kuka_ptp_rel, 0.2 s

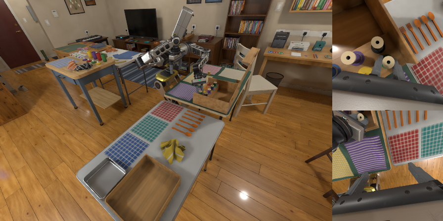R joints 156 77 -117 119 -58 115 -137, 282 -336 282, 0 0 -100, 6 -100 0, 110. L joints 90 -21 -95 61 70 -64 49, 465 -249 80, 39 -32 -86, -63 -78 0, 27. Torso joints 291. Base. Camera 899 -1179 728, -52 57 -63, 78 63 -7

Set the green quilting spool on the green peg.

L: PTP_REL {A1 0.10, A2 -0.01, A3 0.15, A4 0.03, A5 0.03, A6 -0.14, A7 -0.02}
L: GRIP(0.1)
